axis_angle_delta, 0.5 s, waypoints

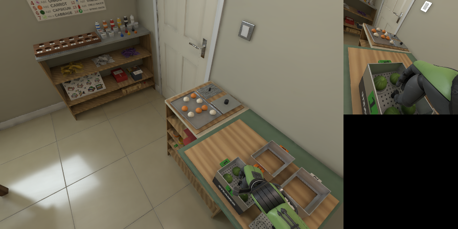R 357 -335 116, 8 -2 -100, 91 -41 8, 19, tips 15 30 125, 24 63 126, 6 64 126, -10 40 66. Base. Camera 129 -9 822, 67 -8 -74, -11 -99 0

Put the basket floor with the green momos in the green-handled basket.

position: 0.0 0.0 5.1; rotation: 0.02 -0.01 -1.00 5.5; gripper: 1.9; thumb: 0.0 0.0 0.0; index: 0.0 0.0 0.0; middle: 0.0 0.0 0.0; ring: 0.0 0.0 0.0
base: 0.0 0.0 0.0
